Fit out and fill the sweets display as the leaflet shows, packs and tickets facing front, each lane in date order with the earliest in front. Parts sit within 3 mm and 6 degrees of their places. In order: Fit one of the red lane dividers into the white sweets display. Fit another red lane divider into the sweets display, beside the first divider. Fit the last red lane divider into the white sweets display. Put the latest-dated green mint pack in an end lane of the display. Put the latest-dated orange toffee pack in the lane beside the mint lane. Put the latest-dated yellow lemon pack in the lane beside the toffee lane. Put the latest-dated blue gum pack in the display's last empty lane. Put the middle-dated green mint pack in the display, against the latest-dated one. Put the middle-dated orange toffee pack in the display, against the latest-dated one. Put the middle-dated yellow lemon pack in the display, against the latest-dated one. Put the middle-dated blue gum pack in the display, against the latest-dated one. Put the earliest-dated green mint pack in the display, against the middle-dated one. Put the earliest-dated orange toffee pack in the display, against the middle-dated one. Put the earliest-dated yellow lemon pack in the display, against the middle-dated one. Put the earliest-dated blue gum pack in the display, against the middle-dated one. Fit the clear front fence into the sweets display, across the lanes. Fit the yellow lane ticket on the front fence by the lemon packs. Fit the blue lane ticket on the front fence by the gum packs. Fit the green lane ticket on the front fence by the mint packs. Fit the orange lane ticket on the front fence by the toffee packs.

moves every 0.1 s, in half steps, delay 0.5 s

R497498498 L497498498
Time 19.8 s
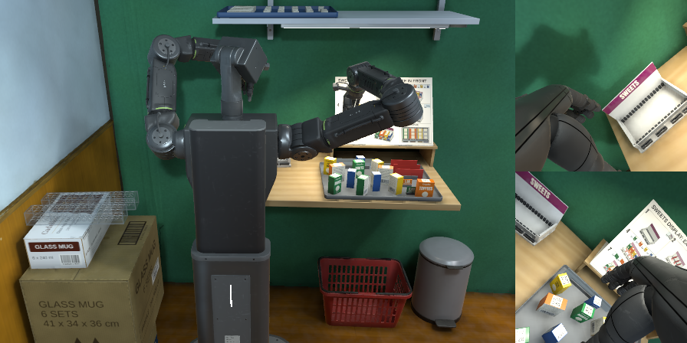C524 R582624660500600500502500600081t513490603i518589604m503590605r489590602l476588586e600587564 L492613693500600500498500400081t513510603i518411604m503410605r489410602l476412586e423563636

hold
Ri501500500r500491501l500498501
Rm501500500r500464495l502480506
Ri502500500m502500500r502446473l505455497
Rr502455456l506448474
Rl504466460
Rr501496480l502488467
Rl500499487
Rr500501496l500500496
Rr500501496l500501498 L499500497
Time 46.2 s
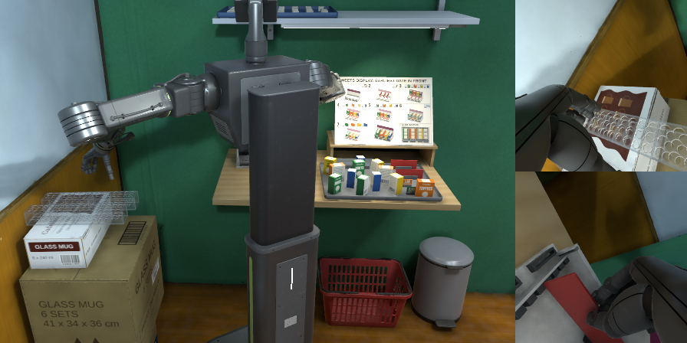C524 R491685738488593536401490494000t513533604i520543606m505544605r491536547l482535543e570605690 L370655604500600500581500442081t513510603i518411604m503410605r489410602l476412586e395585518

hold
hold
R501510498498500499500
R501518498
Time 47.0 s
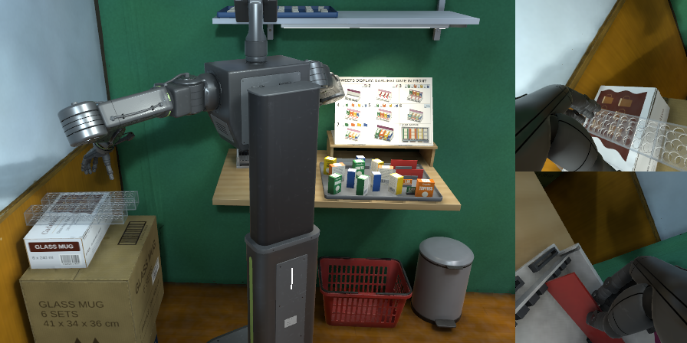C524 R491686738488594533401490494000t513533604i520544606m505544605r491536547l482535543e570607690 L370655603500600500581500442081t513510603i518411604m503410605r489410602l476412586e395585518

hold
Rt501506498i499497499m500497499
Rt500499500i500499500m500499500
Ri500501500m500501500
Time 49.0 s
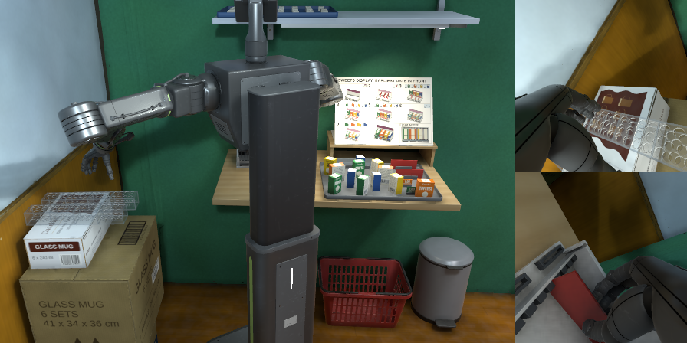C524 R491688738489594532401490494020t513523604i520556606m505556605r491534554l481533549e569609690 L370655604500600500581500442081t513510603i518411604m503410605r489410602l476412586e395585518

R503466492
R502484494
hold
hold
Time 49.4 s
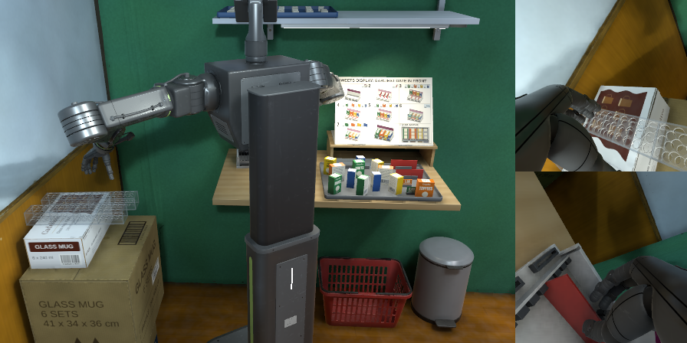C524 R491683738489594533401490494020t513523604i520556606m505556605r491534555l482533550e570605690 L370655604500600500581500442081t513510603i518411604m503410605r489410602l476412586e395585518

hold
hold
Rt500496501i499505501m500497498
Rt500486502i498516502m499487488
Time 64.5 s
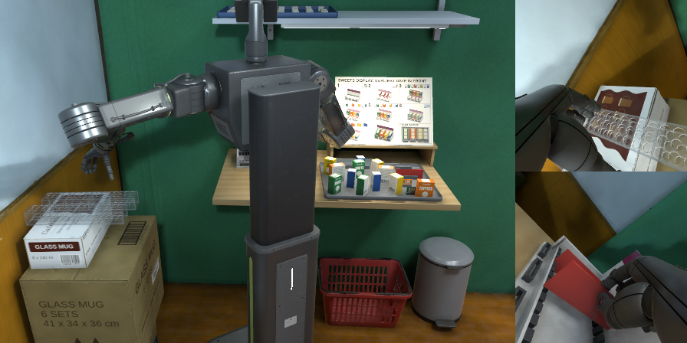C524 R514686739461589522410457513000t515554595i518562606m505537563r491534555l482532550e574640661 L370655604500600500581500442081t513510603i518411604m503410605r489410602l476412586e395586518

R501504498
R502504497
R502504497498500499500
R501504498497498501500
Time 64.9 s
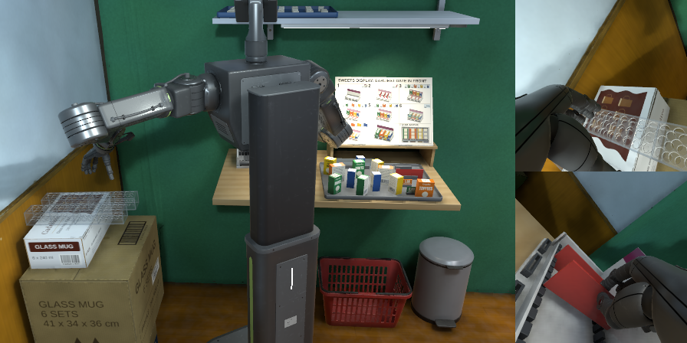C524 R514687740461590522410458512000t515554595i518562606m505537563r491534555l482532550e573640662 L370655604500600500581500442081t513510603i518411604m503410605r489410602l476412586e395586518

R500504500496498499500
R500502500494500501500
hold
hold
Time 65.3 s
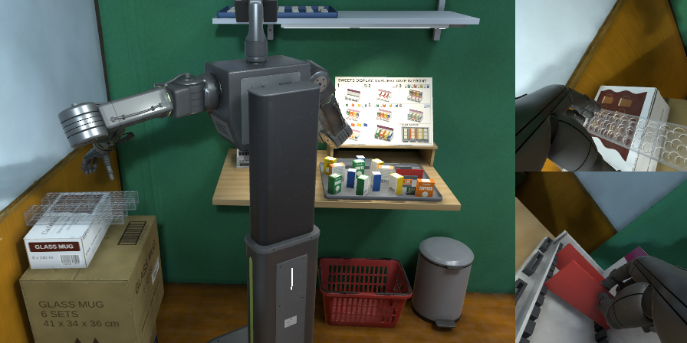C524 R514688740461590522410458513000t515554595i518562606m505537563r491534555l482532550e573640662 L370655604500600500581500442081t513510603i518411604m503410605r489410602l476412586e395586518

hold
R502492501496500499500
R502482501491500499500
R502482501
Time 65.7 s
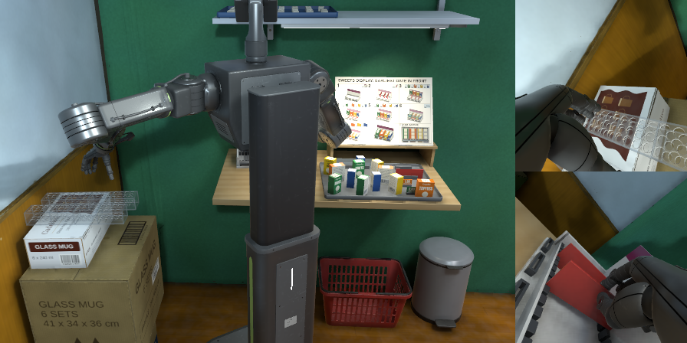C524 R514688740461590519410458514000t515554594i518562606m505537563r491534555l482532550e572640662 L370655603500600500581500442081t513510603i518411604m503410605r489410602l476412586e395586518

R503488499
R502494497497500501500
hold
R501498498
hold
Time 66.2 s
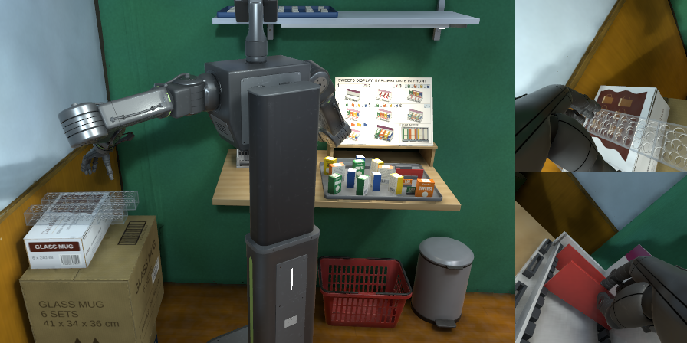C524 R514687740461591517410459515000t515554594i518562606m505537563r491534555l482532550e573639664 L370655604500600500581500442081t513510603i518411604m503410605r489410602l476412586e395586518

R500498500504500501500
R499498497510498499500
R499500497513498499500
R499502497
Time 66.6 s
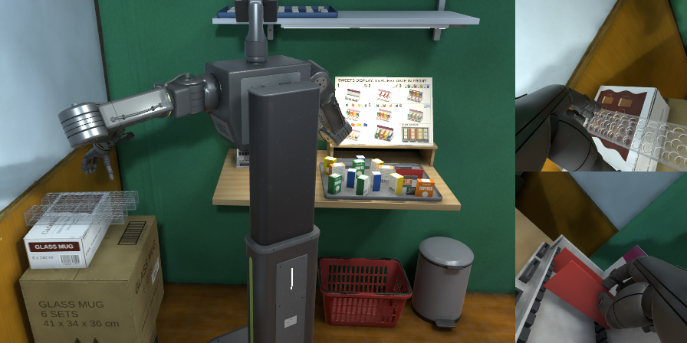C524 R514686740461591515410459516000t515554594i518562606m505537563r491534555l482532550e573638664 L370655604500600500581500442081t513510603i518411604m503410605r489410602l476412586e395586518

R501504498
R502504501
R502506501
R500504500
R501504498500502500500
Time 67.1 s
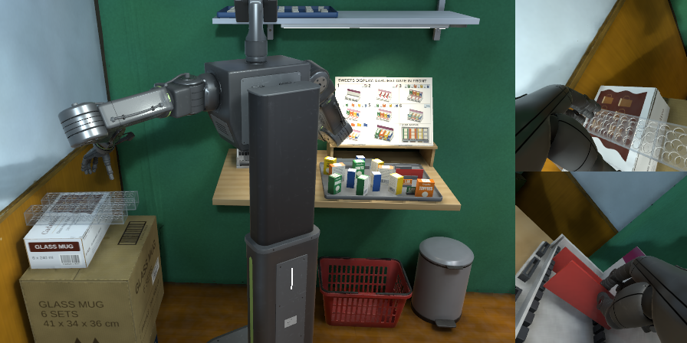C524 R514686740462590519410459514000t515554594i518562606m505537563r491534555l482532550e573639663 L370655604500600500581500442081t513510603i518411604m503410605r489410602l476412586e395586518

R502504497
R502504497
R501504498498498499500
hold
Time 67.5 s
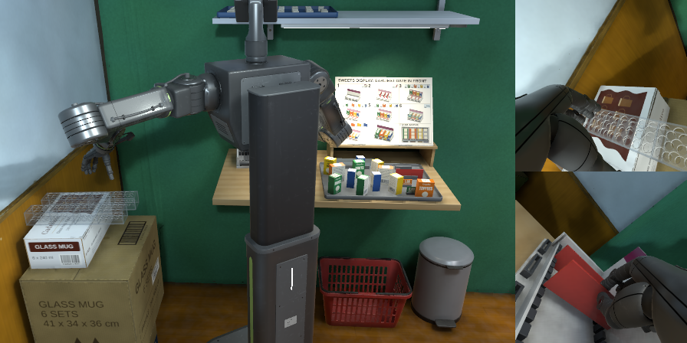C524 R513687740462590520410459513000t515554594i518562606m505537563r491534555l482532550e573639663 L370655604500600500581500442081t513510603i518411604m503410605r489410602l476412586e395586518

R500504500496498499500
R501504498494500501500
hold
hold
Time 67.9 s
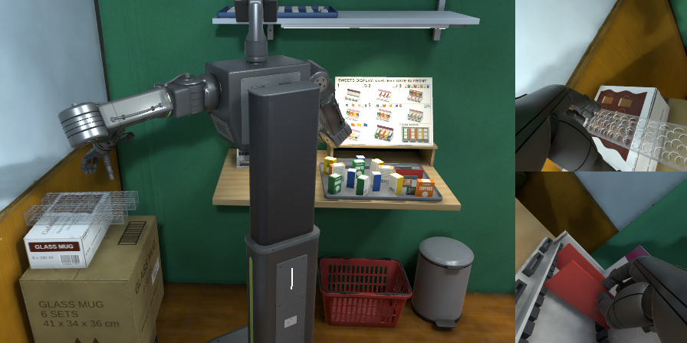C524 R514688740462590520410459514000t515554594i518562606m505537563r491534555l482532550e572640662 L370655604500600500581500442081t513510603i518411604m503410605r489410602l476412586e395586518

hold
R503508499
R503518499501500498500
R500518500
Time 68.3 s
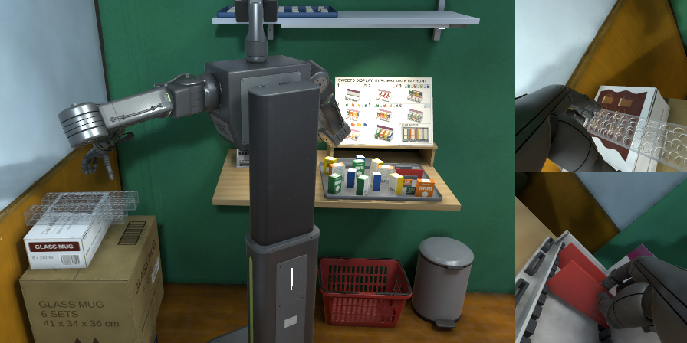C524 R513689740462591518410459514000t515554594i518562606m505537563r491534555l482532550e572639663 L370655604500600500581500442081t513510603i518411604m503410605r489410602l476412586e395586518

hold
R501504498
hold
hold
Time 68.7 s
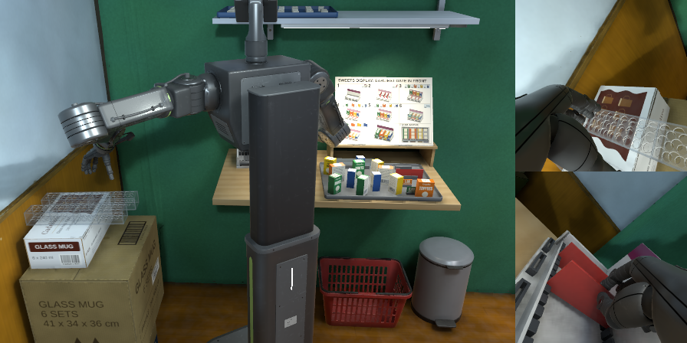C524 R514690740462591517410459514000t515554594i518562606m505537563r491534555l482532550e571640664 L370655603500600500581500442081t513510603i518411604m503410605r489410602l476412586e395586518

hold
hold
hold
R502500501
hold
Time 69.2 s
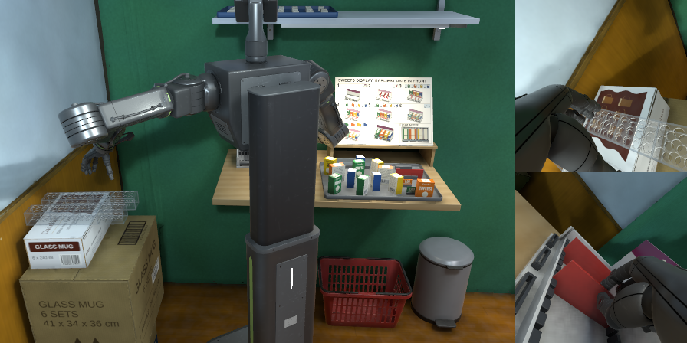C524 R513691740462591518410460514000t515554594i518562606m505537563r491534555l482532550e570640664 L370655604500600500581500442081t513510603i518411604m503410605r489410602l476412586e395586518

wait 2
Rt498490506i500499499
Rt497487507i500500499
Rt497487507
Rt497486505i500498499
Rt497487504i499496499
Rt498491503i499496500
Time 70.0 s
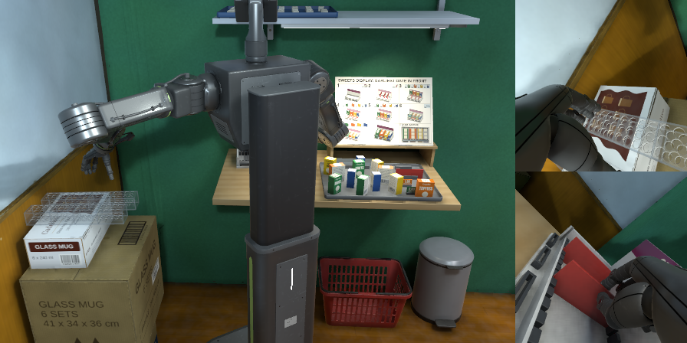C524 R514691740462591518410460514000t515553595i518563606m505537563r491534555l482532550e570640664 L370655603500600500581500442081t513510603i518411604m503410605r489410602l476412586e395586518

Rt499496501i499497500
hold
Ri501497501
hold
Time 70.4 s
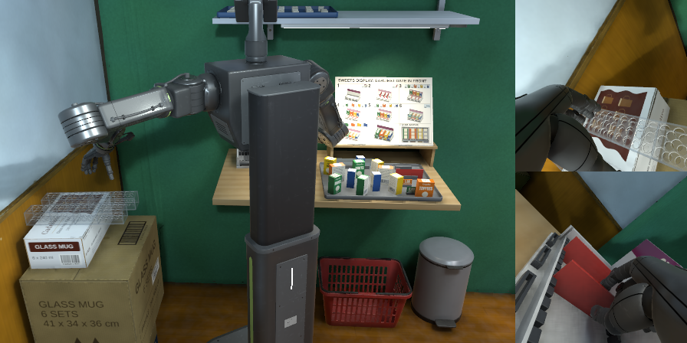C524 R513691740462591517410460514001t512536603i518562605m505537563r491534555l482532550e570640664 L370655604500600500581500442081t513510603i518411604m503410605r489410602l476412586e395586518

Rt500501500
Ri501498499
Ri500502500
hold
R501492498i498503499
R498478499i499501499
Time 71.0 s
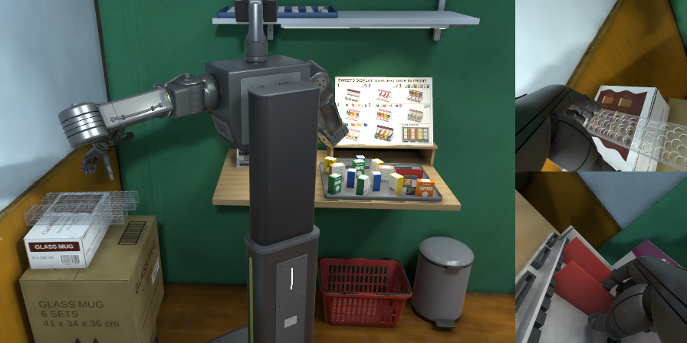C524 R513691740462591518410460514004t511533604i518561606m505537563r491534555l482532550e570640664 L370655603500600500581500442081t513510603i518411604m503410605r489410602l476412586e395586518

R498464496t500499500i500499499
R501450491i500497500
R504452491
R504466491
R502484494499500502500
hold
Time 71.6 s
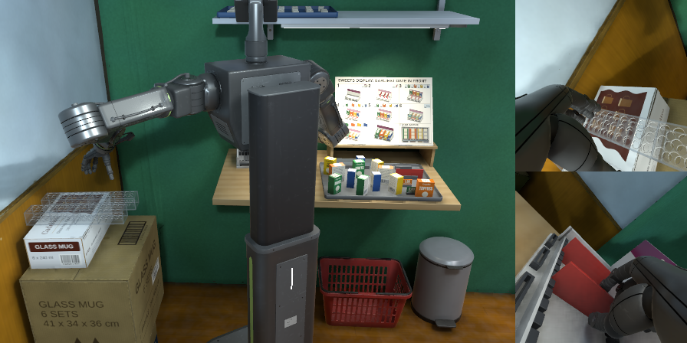C524 R513690740462591518409460514005t511533604i517564605m505537563r491534555l482532550e571639664 L370655604500600500581500442081t513510603i518411604m503410605r489410602l476412586e395586518

hold
hold
R501498498t500499500i500502500
Rt500490502i501508501m500501509
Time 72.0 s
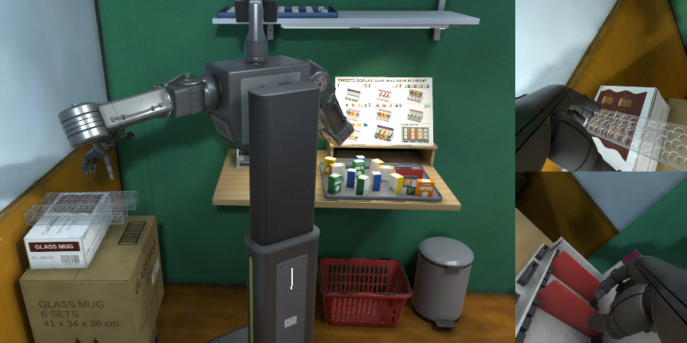C524 R514683739463591518409460514004t511532604i517561605m505537563r491534555l482532550e575638662 L370655603500600500581500442081t513510603i518411604m503410605r489410602l476412586e395586518

Rt501476503i502517502m499509527
Rt502468501i502524499m499533539
Rt502468498m500550532
Rt501477496i501512497m501545516
Rm501522503
Rm501509499
